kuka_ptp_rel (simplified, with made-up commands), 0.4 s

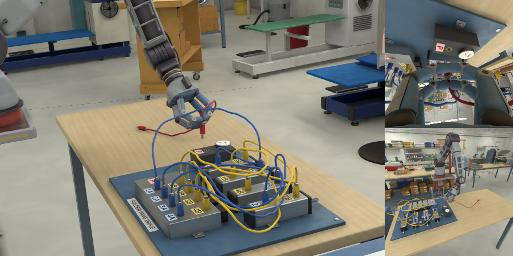R joints -10 51 111 -78 43 64, 731 -71 123, 21 -65 -73, 95 30 1, 0, tips 18 -4 131, 18 4 132, -18 7 130, -18 -8 130. Torso joints 567. Base. Camera 151 -1615 661, 32 89 -31, 93 -36 -7

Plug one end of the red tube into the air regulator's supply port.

PTP_REL {A1 0.38, A2 2.77, A3 -1.06, A4 -2.80, A5 -0.46, A6 5.76}
